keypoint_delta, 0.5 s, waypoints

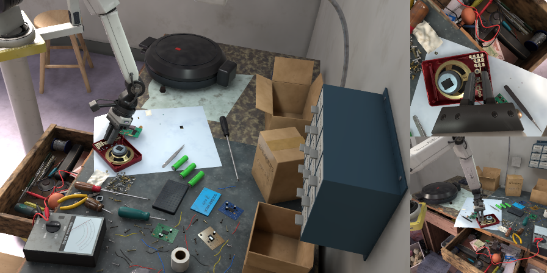R -232 892 985, -41 85 -33, -63 0 78, 12. Camera 926, 5 66 75, 100 -8 0

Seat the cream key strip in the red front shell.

R501512500497500504503500497
